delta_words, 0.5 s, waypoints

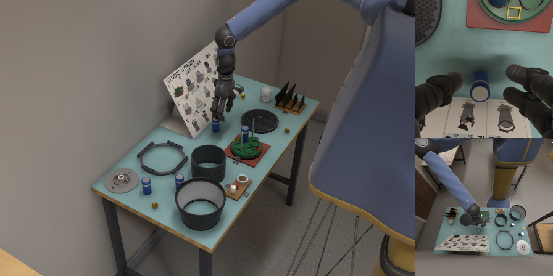R 75 1185 1567, 0 100 -1, -52 -1 -85, 50, tips 0 -36 177, 15 35 178, -15 36 178. Base. Camera 2070, 0 65 76, 100 0 0

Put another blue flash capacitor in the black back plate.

R left 34 down 8 away 29 tipleft 1 open 1t500500500i500500500m500500500 B500501500
